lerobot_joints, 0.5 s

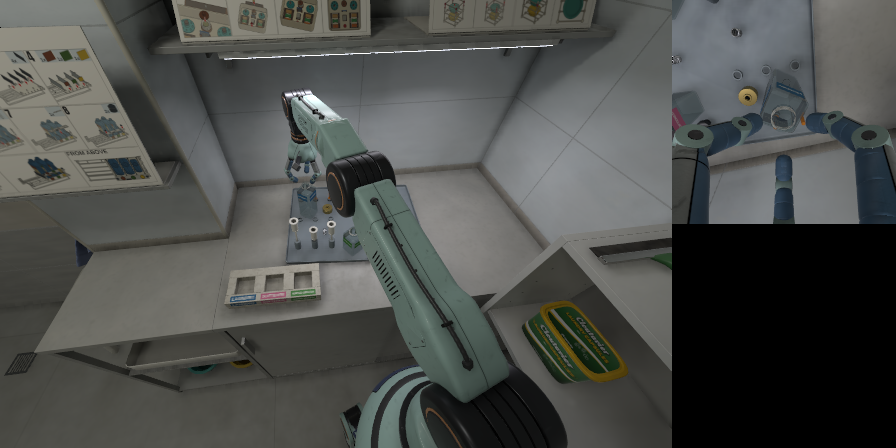R joints -2 63 28 0 80 -30, 717 30 1016, 8 1 -100, 84 53 7, 48, tips 0 -32 146, 28 16 146, -28 16 146. Torso joints 312. Base. Camera 41 182 1561, 61 -24 -76, -37 -93 0
{"j1.pos": -2.3, "j2.pos": 63.1, "j3.pos": 28.0, "j4.pos": 0.0, "j5.pos": 79.5, "j6.pos": -30.0, "grip.pos": 34, "thumb_x.pos": 0.0, "thumb_y.pos": -31.6, "thumb_z.pos": 146.4, "index_x.pos": 27.8, "index_y.pos": 16.2, "index_z.pos": 146.5, "middle_x.pos": -27.8, "middle_y.pos": 16.0, "middle_z.pos": 146.5, "t1.pos": 312.1, "forward.pos": 0.0, "left.pos": 0.0, "turn_left.pos": 0.0}

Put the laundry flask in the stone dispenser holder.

{"j1.pos": -2.2, "j2.pos": 63.5, "j3.pos": 27.8, "j4.pos": 0.0, "j5.pos": 78.5, "j6.pos": -69.1, "grip.pos": 34, "thumb_x.pos": 0.0, "thumb_y.pos": -31.6, "thumb_z.pos": 146.5, "index_x.pos": 27.7, "index_y.pos": 16.0, "index_z.pos": 146.5, "middle_x.pos": -27.2, "middle_y.pos": 16.1, "middle_z.pos": 146.6, "t1.pos": 312.1, "forward.pos": -0.1, "left.pos": 0.2, "turn_left.pos": 0.0}
